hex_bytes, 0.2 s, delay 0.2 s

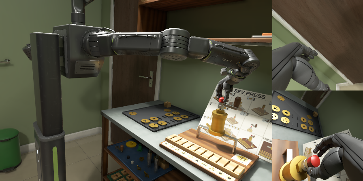R 400 209 784, 0 100 0, -4 0 100, 33, tips 12 16 105, 20 62 105, 5 62 105, -8 34 55, -18 33 48. L -462 63 1565, 16 94 30, -44 34 -83, 81, tips 13 10 103, 18 -89 104, 3 -90 105, -11 -90 102, -24 -88 86. Base. Camera 1304, 1 24 97, 100 -6 0

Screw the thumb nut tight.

7FA803804800800800B7280B83F8007FF7BF8008007B98008008008008008008008057FA803800800800000800800800800800800800800800800800800800800800800800800
